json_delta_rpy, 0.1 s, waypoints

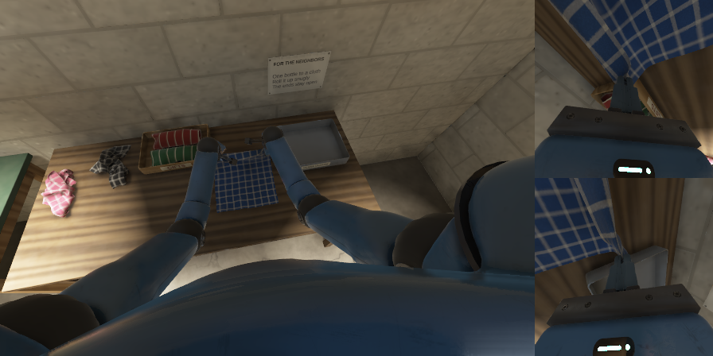R 676 -127 137, 45 0 -89, 89 -1 45, 3. L 670 102 136, 45 -1 -89, -63 71 -32, 2. Base. Camera 94 -13 928, 47 -9 -88, -19 -98 0

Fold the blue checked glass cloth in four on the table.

{"right": {"position": {"x": -77.1, "y": 3.4, "z": -12.4}, "rotation": {"roll": -0.1, "pitch": 15.2, "yaw": 0.0}, "grip": 0.04}, "left": {"position": {"x": -76.1, "y": 9.5, "z": -12.4}, "rotation": {"roll": 0.1, "pitch": 15.2, "yaw": 0.4}, "grip": 0.04}, "base": {"forward": 0.1, "left": -0.5, "turn_left": 0.0}}
